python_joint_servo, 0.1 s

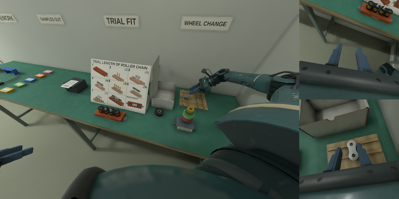R joints 71 81 -94 57 -29 63 -94, 461 -568 79, 50 52 -69, 72 -69 1, 37. L joints 90 89 -102 126 -97 35 0, 435 283 146, 56 -44 -71, -61 -79 1, 36. Torso joints 395. Base. Head -29 42. Camera 103 -40 509, 65 -35 -67, -48 -88 0
right.servo_j([1.241, 1.419, -1.649, 0.991, -0.507, 1.101, -1.646])
right.gripper.move(0.037)
left.servo_j([1.564, 1.558, -1.776, 2.204, -1.685, 0.613, -0.002])
left.gripper.move(0.036)
torso.move(0.395)
base.move(0.000, 0.000, 0.000)
head.move(-0.498, 0.735)

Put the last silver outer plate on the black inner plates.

right.servo_j([1.211, 1.381, -1.648, 0.902, -0.474, 1.129, -1.695])
left.servo_j([1.565, 1.559, -1.775, 2.204, -1.683, 0.613, -0.003])
head.move(-0.497, 0.735)
